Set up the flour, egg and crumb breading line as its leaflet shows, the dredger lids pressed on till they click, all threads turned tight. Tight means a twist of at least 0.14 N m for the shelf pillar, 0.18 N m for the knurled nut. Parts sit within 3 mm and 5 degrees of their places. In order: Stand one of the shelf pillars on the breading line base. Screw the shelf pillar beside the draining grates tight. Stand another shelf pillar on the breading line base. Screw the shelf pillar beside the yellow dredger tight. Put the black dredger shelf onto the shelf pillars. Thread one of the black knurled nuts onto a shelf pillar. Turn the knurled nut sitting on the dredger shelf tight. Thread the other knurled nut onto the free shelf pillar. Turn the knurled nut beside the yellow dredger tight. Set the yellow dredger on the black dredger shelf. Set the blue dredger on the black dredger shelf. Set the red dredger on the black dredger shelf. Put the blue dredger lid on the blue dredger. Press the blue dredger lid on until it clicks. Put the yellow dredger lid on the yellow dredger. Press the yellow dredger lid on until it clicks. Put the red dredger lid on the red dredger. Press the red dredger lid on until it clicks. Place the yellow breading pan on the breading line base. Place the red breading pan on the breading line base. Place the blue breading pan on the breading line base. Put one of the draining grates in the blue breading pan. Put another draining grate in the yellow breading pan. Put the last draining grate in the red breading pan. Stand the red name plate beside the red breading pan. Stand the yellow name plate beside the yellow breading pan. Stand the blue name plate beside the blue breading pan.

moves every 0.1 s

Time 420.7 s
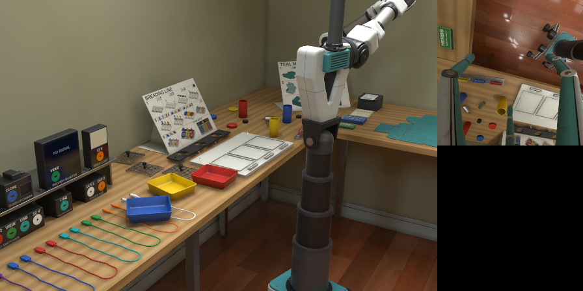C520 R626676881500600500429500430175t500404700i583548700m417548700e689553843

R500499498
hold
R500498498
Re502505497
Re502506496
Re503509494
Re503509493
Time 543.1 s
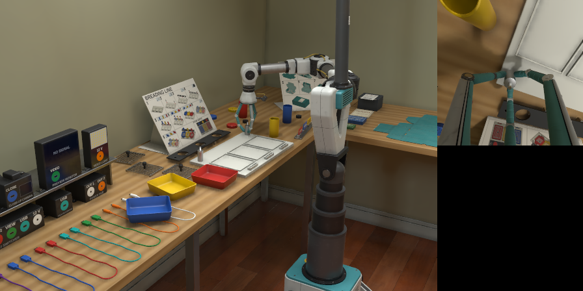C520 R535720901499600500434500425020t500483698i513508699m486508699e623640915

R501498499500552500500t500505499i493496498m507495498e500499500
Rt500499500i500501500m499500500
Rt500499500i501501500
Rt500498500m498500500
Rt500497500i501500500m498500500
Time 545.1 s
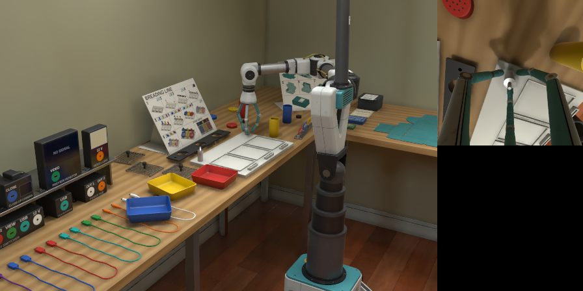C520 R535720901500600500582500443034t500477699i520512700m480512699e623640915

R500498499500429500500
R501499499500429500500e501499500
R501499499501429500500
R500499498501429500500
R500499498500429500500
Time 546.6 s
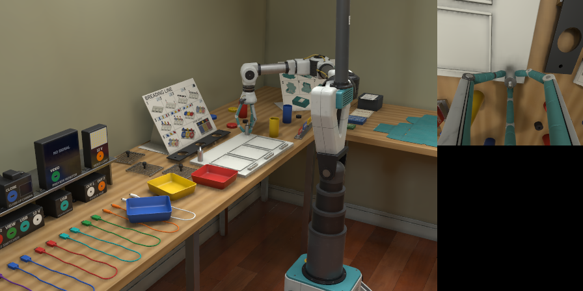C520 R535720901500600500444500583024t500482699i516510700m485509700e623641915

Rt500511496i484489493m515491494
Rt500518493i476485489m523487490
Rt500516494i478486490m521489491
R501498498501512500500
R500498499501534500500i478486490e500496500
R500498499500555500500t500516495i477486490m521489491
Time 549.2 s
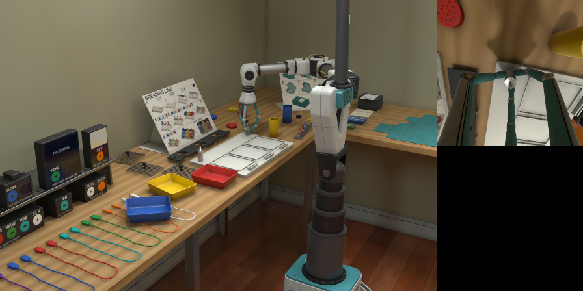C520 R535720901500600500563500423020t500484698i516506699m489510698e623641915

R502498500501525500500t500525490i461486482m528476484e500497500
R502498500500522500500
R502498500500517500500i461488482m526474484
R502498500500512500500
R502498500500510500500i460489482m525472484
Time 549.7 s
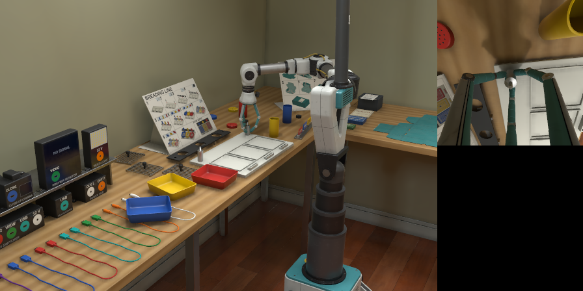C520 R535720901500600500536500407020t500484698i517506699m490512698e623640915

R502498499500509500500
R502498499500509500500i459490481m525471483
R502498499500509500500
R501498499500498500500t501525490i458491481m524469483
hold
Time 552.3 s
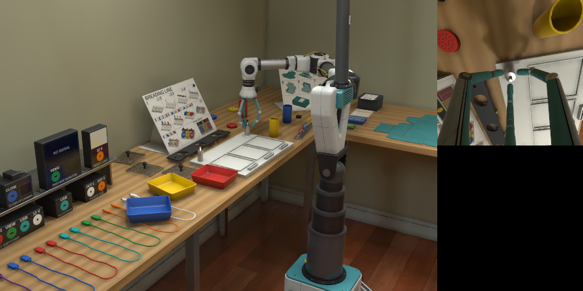C520 R535711901500600500531500405035t500476699i521512700m479512700e623638915

R480457485500492500500
R462475473501486500500t500497500i502502500m498501500
R446496462501480499500t500491500i507504500m493504500e441494486
R437509458501477500500t500486500i511507500m488507500
R435516456500476500500t500484500i514508500m485508500
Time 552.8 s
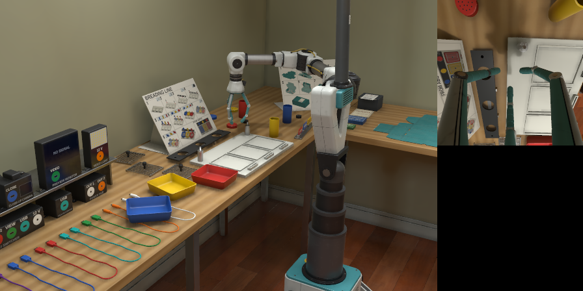C520 R517704889500600500552500415057t500464699i530517700m470517700e606633911

R436519456500476500500t500484500i515509500m485509500
R436520456500476501500t500483500i515509500m485509500
R436520456500476501500t500484500i514508500m486508500
R441517459501477501500
R447515463501480501500i505503500
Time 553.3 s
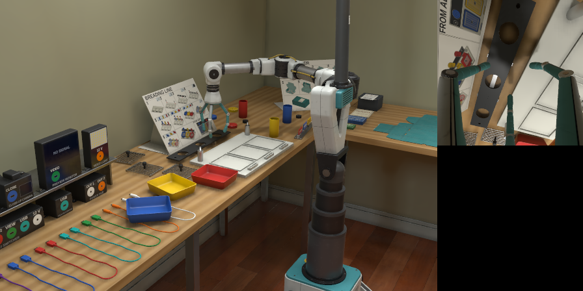C520 R493712873501600500576499435103t500441699i549529700m450529700e578638897

R459511471501484501500
R470509479500489501500
R483505488
R493501494500497501500
hold
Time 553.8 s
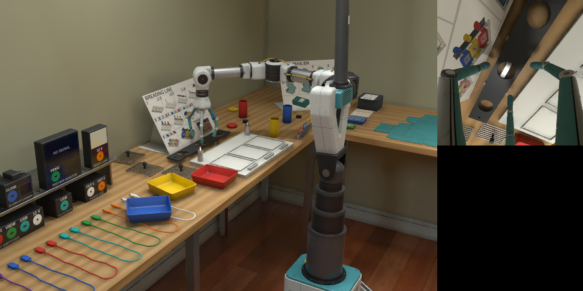C520 R480716865500600500586500448105t500441699i551530700m449529700e567640887

hold
hold
hold
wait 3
R500508498
R500516497
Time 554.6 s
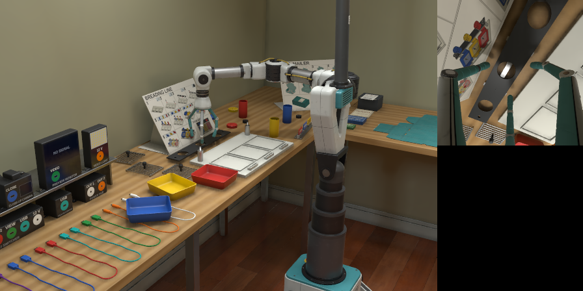C520 R480716865500600500586500448106t500441699i551530700m449529700e567640887

R500524497
R500524497
R501522498
R501518498
R500512499
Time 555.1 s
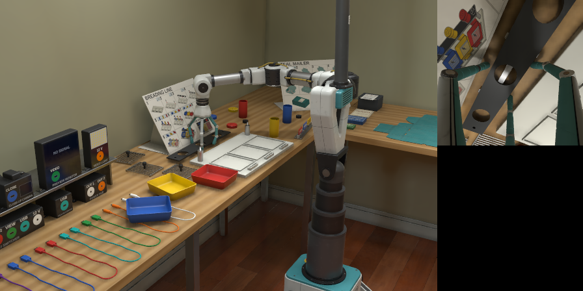C520 R480726864500600500586500448106t500441699i551530700m449530700e566645886

hold
R500500499
Rt500503500i498499500m502499500
Rt500505500i493496500m507496500
Rt500505500i492495500m504498500
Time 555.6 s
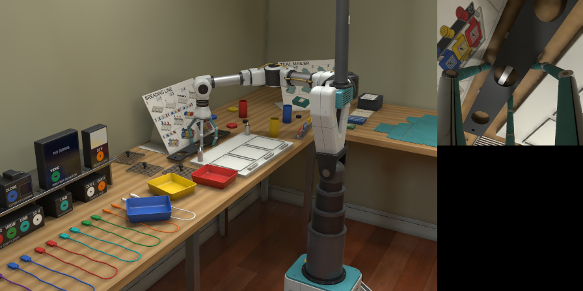C520 R480728864500600500586500448097t500444699i547528700m453528700e566646886

Rt500505500i496497500m504498500
Rt500505500i497498500m504498500
Rt500503500i497498500m503498500
Rt500503500i495497500m504497500
Rt500504500
Ri495496499m504497499
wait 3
R501484499
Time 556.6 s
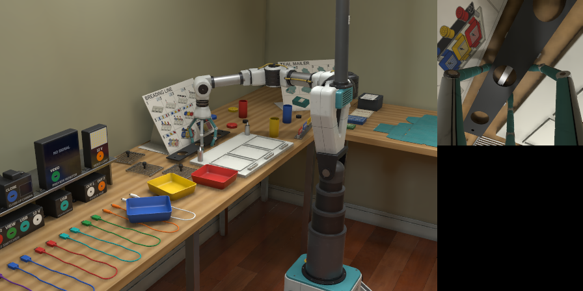C520 R480728864500600500586500448087t500447700i541525699m458525699e566646886

R502469498
R506451497
R514443494
R532447489500501500500
R549458483e532478527
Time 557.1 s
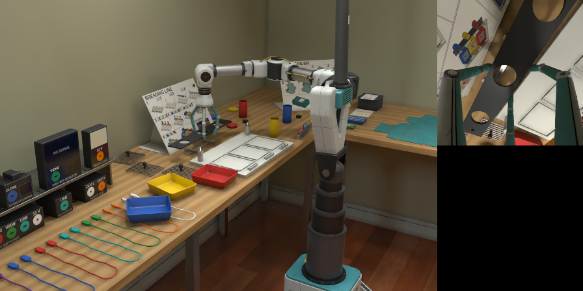C520 R482713864500600500586500448087t500447700i541525699m458525699e570637890

R563475480500502500500e540486532
R566488479e541491530
R556499482500502499500
R540505486
R522506491
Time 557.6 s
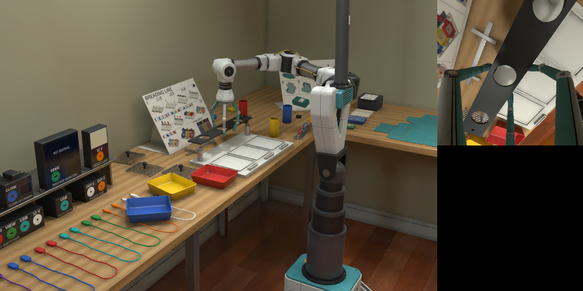C520 R507705856499600501584501446087t500447700i541525699m458525699e585633901

hold
hold
R501499498
hold
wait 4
R502500499
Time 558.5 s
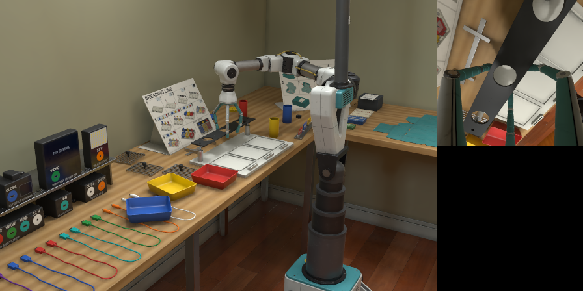C520 R510707855500600500584500446087t500447700i541525699m458525699e586634902

R502502499500500501500
R502504499
R501505499
R501506499
R500508499
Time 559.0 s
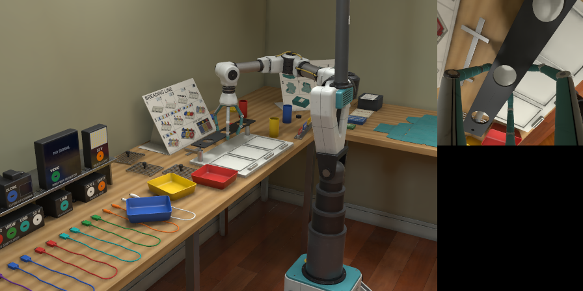C520 R510709856499600500584501446087t500447700i541525699m458525699e586635902

R501509498
R500511498
R501512498
R500512499
R501508499
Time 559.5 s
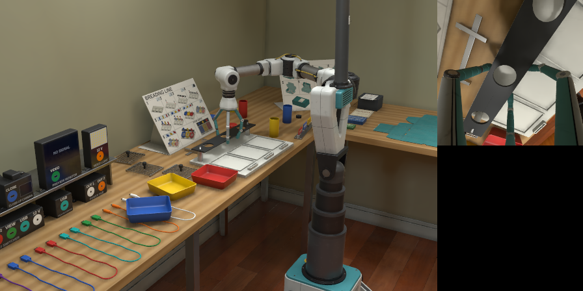C520 R510715856499600500584501446087t500447700i541525699m458525699e586637902

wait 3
R500500499
hold
Rt500502500i501499501m499499501
Rt500496500i507503501m493503501
Rt500488500i515507500m486507500
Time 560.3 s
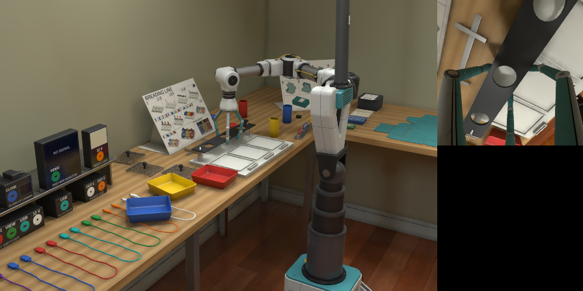C520 R510715856499600500584501446088t500447700i542525700m457526700e586638902

Rt500486500i516508500m486508500
hold
Rt500497500m496502500
hold
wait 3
R500485498
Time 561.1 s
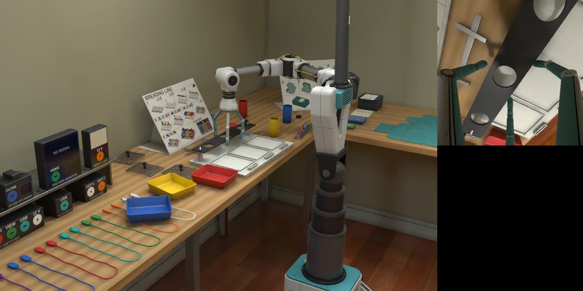C520 R510715856499600500584501446120t500434700i557533700m443533700e586638902

R500472501
R500462516500499500500
R502463535501497500500
R502474556500495500500
R503487570500494500500t500502500i498499500m502499500
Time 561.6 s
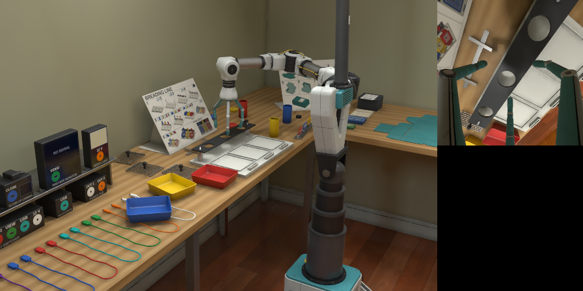C520 R510703865499600500586501448120t500434700i557533700m443533700e591633904

R503497578500493500500t500508500i493496500m507496500
R503501581501493500500t500512500i490495500m510494500
R504501581501492500500t500512500i490494500m510494500
R506501581501492500500t500512500i490494500m510494500e517501507
R510501580501492500500t500512500i490494500m510494500
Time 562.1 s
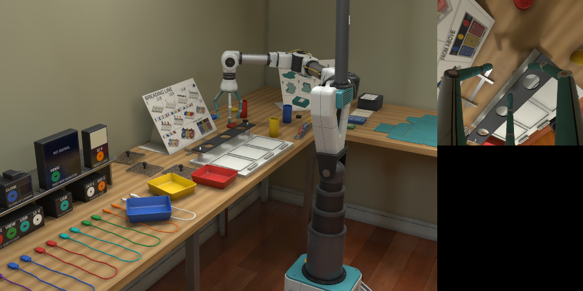C520 R511703899499600500591500458090t500449700i545526700m455526700e600634909

R514501579501492500500t500512500i490494500m510494500
R520501578501492500500t500512500i490494500m510494500
R525501577501492500500t500512500i489494500m511494500
R530501575501491500500t500505500i490494500m510494500
R534501573501491500500t500505500i495497500m505497500
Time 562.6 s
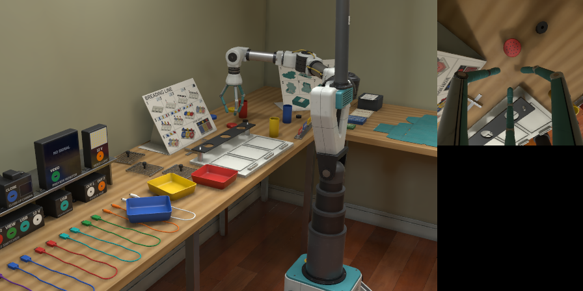C520 R519704932500600499595500469053t500468700i529516700m471517700e607635911

R537502571501491500500i498499499m502499499
R539504569501491500500t500506499i496498499m504498499
R535515560501492500500t500501500i499499500m501499500
R528527548501494500500
R518534529501496500500
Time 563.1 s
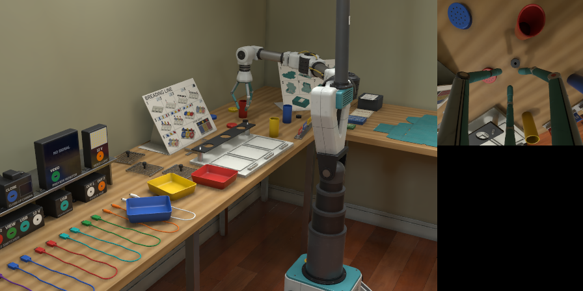C520 R534709960500600499598500480045t500471700i525514699m475514699e610638913

R509532513
R503520503
hold
hold
hold
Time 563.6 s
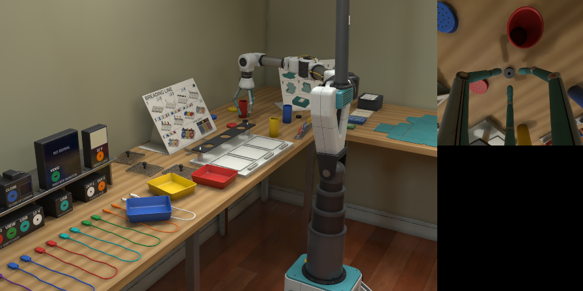C520 R536718964500600500598500482046t500471700i525514700m475514699e610642913

hold
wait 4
R500510496
R499520494
R499527494
R499524496
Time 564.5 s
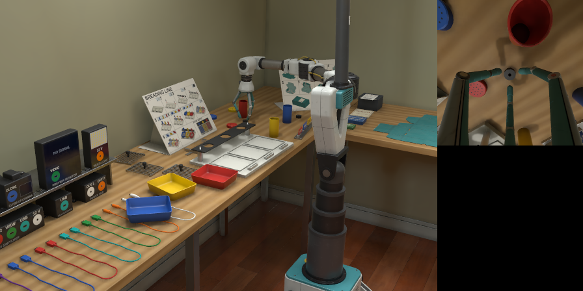C520 R535723964500600500598500482046t500471700i525514700m475514699e610645913

R500516497
hold
hold
Rt500503500i497499500m503499500
Rt500505500i495498500m504498500
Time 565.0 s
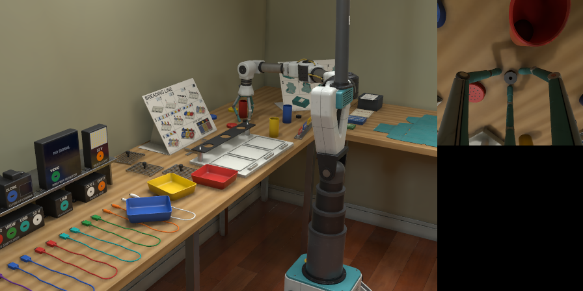C520 R535728963500600500598500482045t500471700i525514700m475514699e610647912

Rt500505500m504498500
Rt500505500i496497500m504498500
Rt500505500i496497500m504498500
Rt500501500i499500500m501500500
Rt500508498i490494497m510494497
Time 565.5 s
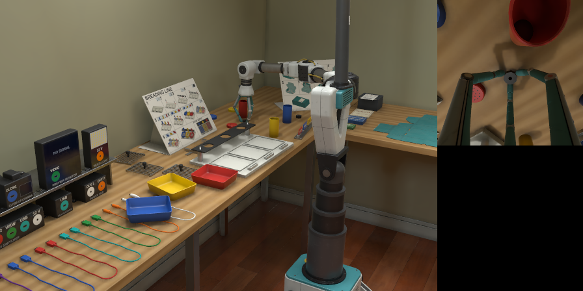C520 R535728963500600500598500482031t500479700i519511700m481511699e610647912

Rt500515495i481489493m519489493
Rt500519494i477487491m523487491
Rt500516495i479488492m521488492
Rt500514496i480489493m519489493
Rt500512496i482490494m518490494
Rt500511496i483491494m517490494
